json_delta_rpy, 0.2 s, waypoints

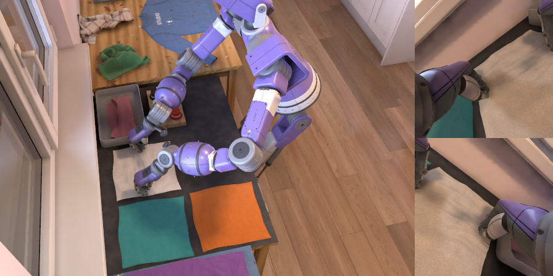R 559 94 -1, 0 0 -100, 100 0 0, 0, tips 14 43 124, 21 51 126, 4 49 125, -13 47 122. L 560 285 0, 0 0 -100, -100 1 0, 0, tips 15 -42 124, 21 -54 126, 4 -53 126, -13 -52 122. Base. Camera 519 1186 1392, -14 -61 -78, -97 23 -1

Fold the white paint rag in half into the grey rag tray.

{"right": {"position": {"x": -1.2, "y": -0.7, "z": 3.0}, "rotation": {"roll": 0.1, "pitch": 0.0, "yaw": 0.0}, "thumb": {"thumb_x": 7.0, "thumb_y": 40.0, "thumb_z": -26.0}, "index": {"index_x": -3.0, "index_y": -24.0, "index_z": -14.0}, "middle": {"middle_x": 2.0, "middle_y": -13.0, "middle_z": -8.0}, "ring": {"ring_x": 0.0, "ring_y": 0.5, "ring_z": 0.0}}, "left": {"position": {"x": -0.6, "y": 1.2, "z": 6.0}, "rotation": {"roll": -0.1, "pitch": -0.5, "yaw": 0.0}, "thumb": {"thumb_x": 0.0, "thumb_y": -3.6, "thumb_z": -0.1}, "index": {"index_x": 0.0, "index_y": 7.0, "index_z": -2.0}, "middle": {"middle_x": 0.0, "middle_y": 6.0, "middle_z": 0.0}, "ring": {"ring_x": 0.0, "ring_y": 5.0, "ring_z": 0.0}}}
